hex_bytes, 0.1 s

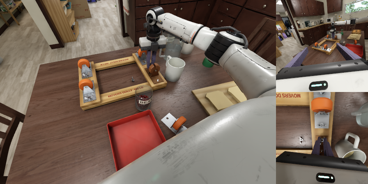R 73 429 557, 0 100 0, 98 0 21, 14. L -477 192 78, 53 17 83, 84 1 -54, 128. Base. Head -29 50. Camera 500, 0 77 64, 100 0 0

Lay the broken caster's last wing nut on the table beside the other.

7F87ED7BF800800800FFA800800800800800800000800800800800800
